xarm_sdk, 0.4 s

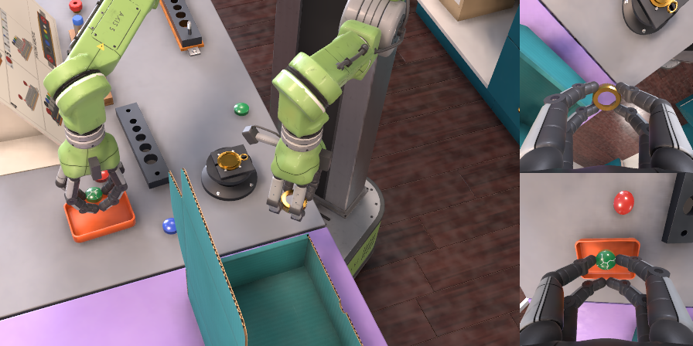R 629 -31 57, 6 2 -100, -85 52 -4, 25, tips 18 -21 146, 18 20 146, -18 7 142, -18 -8 142. L 465 260 115, 0 0 -100, -98 -22 0, 23, tips 18 20 145, 18 -19 146, -18 -18 145, -18 19 145. Base. Camera 1101 606 1056, -53 -35 -77, -58 81 4
right.set_servo_cartesian([629.1, -30.9, 56.5, -177.5, 2.9, -121.4])
right.set_gripper_position(168)
right.move_thumb(18.5, -20.8, 146.1)
right.move_index(18.4, 20.1, 146.0)
right.move_middle(-18.4, 6.9, 142.0)
right.move_ring(-18.4, -8.1, 142.1)
left.set_servo_cartesian([465.4, 259.7, 114.7, -179.9, 0.1, -77.6])
left.set_gripper_position(155)
left.move_thumb(18.4, 20.2, 145.5)
left.move_index(18.4, -18.8, 145.8)
left.move_middle(-18.4, -18.1, 145.2)
left.move_ring(-18.4, 19.2, 145.4)
base.move(0.0, 0.0, 0.0)

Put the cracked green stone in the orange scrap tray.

right.set_servo_cartesian([629.1, -29.3, 20.3, -177.4, 3.5, -122.4])
right.set_gripper_position(71)
right.move_thumb(18.5, -13.7, 144.0)
right.move_index(18.4, 9.9, 142.6)
right.move_middle(-18.4, 6.5, 141.8)
right.move_ring(-18.4, -7.3, 141.8)
left.set_servo_cartesian([465.3, 259.7, 114.8, -179.9, 0.1, -77.6])
left.set_gripper_position(54)
left.move_thumb(17.7, 11.7, 142.5)
left.move_index(20.4, -4.8, 140.8)
left.move_middle(-16.4, -6.1, 141.2)
left.move_ring(-16.4, 6.2, 140.4)
base.move(-0.1, 0.2, 0.0)
